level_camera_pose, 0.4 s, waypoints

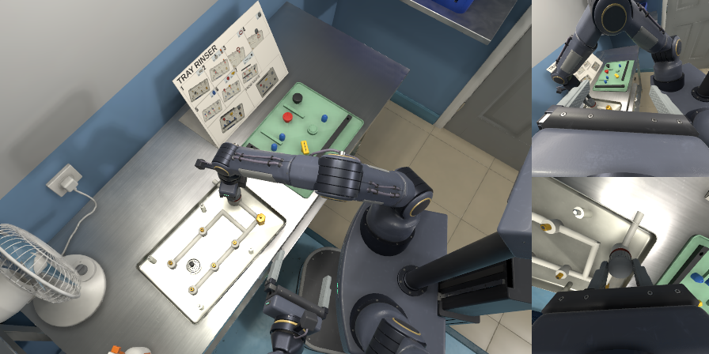R -77 1126 439, 0 100 0, 18 0 98, 43. L 101 840 145, 28 34 90, 86 34 -39, 110. Camera 1217, 2 92 40, 100 -2 0
R481782360500600500518500598043 L525710286528534590586534461110

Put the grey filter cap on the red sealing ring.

R481782360500600500530500596053
